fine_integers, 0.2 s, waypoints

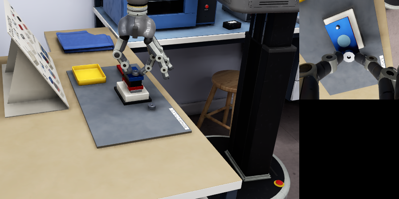R 538 311 960, 0 0 -100, -96 27 0, 21, tips 0 -24 176, 30 107 171, 0 21 178, -30 95 176. Camera 766 1437 1458, -21 -86 -47, -97 22 3
53802,31115,96019,-18908,25060,-11,2135,0,-2374,17595,3034,10748,17067,0,2091,17817,-3034,9543,17579

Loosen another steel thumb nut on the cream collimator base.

53816,31123,96156,-16185,26901,-16,2486,0,-2631,17595,3034,10833,17024,0,2344,17819,-3034,9641,17551
